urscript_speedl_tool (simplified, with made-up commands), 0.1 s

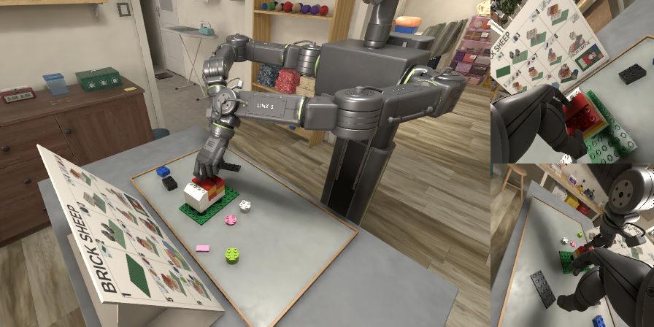R -68 398 723, 0 100 0, 12 0 -99, 44, tips 12 11 104, 20 67 105, 5 68 105, -9 34 56, -18 33 50. L -93 430 541, 6 100 8, 61 -10 78, 28, tips 13 -12 91, 13 -68 95, 6 -36 62, -9 -34 55, -18 -32 50. Base. Camera 535, 1 59 81, 100 -1 0

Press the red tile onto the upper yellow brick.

right: speedl(in_tool([0.004, -0.001, -0.002, 0.00, 0.00, 0.00]), a=5)
right: rq_move(117)
right: set_thumb([0.000, 0.000, 0.000])
right: set_index([0.000, 0.000, 0.000])
right: set_middle([0.000, 0.000, 0.000])
right: set_ring([0.000, 0.000, 0.000])
right: set_little([0.000, 0.000, 0.000])
left: speedl(in_tool([-0.002, 0.003, -0.002, 0.00, 0.00, 0.00]), a=5)
left: rq_move(166)
left: set_thumb([0.000, 0.000, 0.000])
left: set_index([-0.001, 0.016, -0.022])
left: set_middle([0.000, 0.000, 0.000])
left: set_ring([0.000, 0.000, 0.000])
left: set_little([0.000, 0.000, 0.000])
set_base([0.000, 0.000, 0.00])
